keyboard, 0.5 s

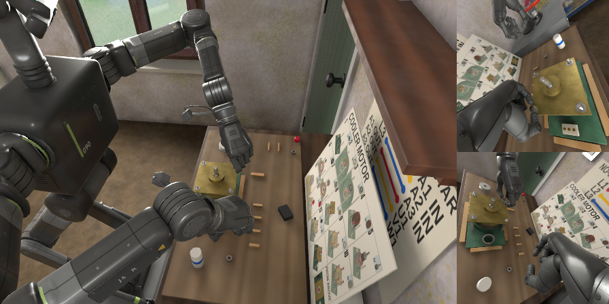R -19 581 340, -1 100 -1, 75 1 66, 9, tips 18 30 106, 18 64 108, 6 43 74, -10 40 66, -21 39 60. L 0 641 590, 11 99 4, -33 0 94, 9, tips 18 -30 106, 18 -64 108, 6 -44 74, -10 -40 66, -21 -39 59. Base. Camera 744, -2 70 71, 100 3 0

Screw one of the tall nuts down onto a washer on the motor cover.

R> x1 L> w2 q49
